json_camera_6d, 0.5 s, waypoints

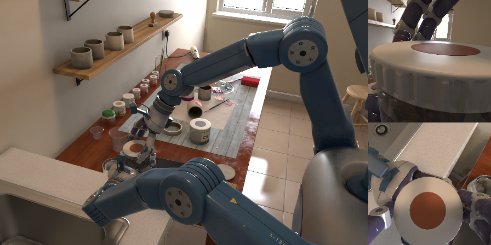R -139 78 903, -52 78 34, -27 -53 80, 74, tips 0 -50 146, 12 42 147, -12 42 147. L -133 97 962, 32 -50 81, 95 22 -24, 32, tips 0 38 143, 12 -10 145, -12 -11 145. Camera 832, 5 -84 -53
{"right": {"position": [-0.139, 0.078, 0.903], "rotation": [-0.807, -0.329, -0.490, -0.270, -0.532, 0.803], "gripper": 0.074, "thumb": [0.000, -0.050, 0.146], "index": [0.012, 0.042, 0.147], "middle": [-0.012, 0.042, 0.147]}, "left": {"position": [-0.133, 0.097, 0.962], "rotation": [0.055, -0.841, -0.538, 0.947, 0.215, -0.238], "gripper": 0.032, "thumb": [0.000, 0.038, 0.143], "index": [0.012, -0.010, 0.145], "middle": [-0.012, -0.011, 0.145]}}

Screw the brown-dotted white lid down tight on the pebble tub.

{"right": {"position": [-0.139, 0.078, 0.903], "rotation": [-0.809, -0.330, -0.487, -0.272, -0.524, 0.807], "gripper": 0.056, "thumb": [0.000, -0.019, 0.141], "index": [0.012, 0.022, 0.144], "middle": [-0.012, 0.020, 0.143]}, "left": {"position": [-0.134, 0.097, 0.962], "rotation": [0.058, -0.844, -0.533, 0.948, 0.214, -0.235], "gripper": 0.034, "thumb": [0.000, 0.041, 0.143], "index": [0.012, -0.012, 0.145], "middle": [-0.012, -0.013, 0.145]}}
